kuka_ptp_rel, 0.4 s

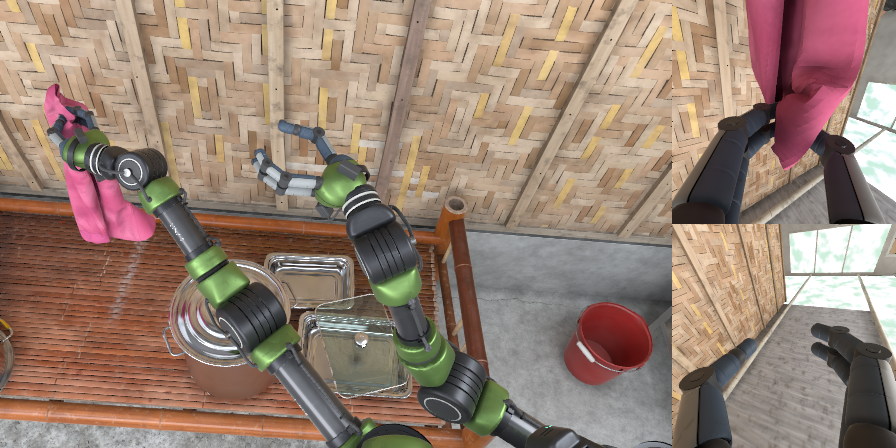R joints -65 96 60 -44 -61 -64, 458 455 1124, 36 90 24, -93 38 0, 60, tips 0 -39 145, 12 38 147, -12 38 146. L joints 46 98 22 -43 -45 -57, 697 901 904, 82 57 -11, -57 82 0, 0, tips 0 8 145, 12 -6 147, -12 -5 147. Torso joints 438. Camera -176 384 1783, 60 -3 -80, 4 -100 7

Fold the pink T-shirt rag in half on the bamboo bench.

R: GRIP(60.1)
